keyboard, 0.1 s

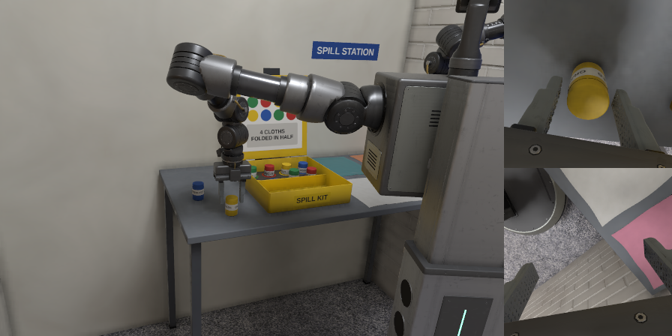R 608 260 1242, 0 100 0, 11 0 99, 110. L -44 488 1088, 0 100 0, 96 0 27, 53. Base. Camera 1340, 1 33 94, 100 -4 0

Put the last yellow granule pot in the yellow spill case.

L> w1 x3
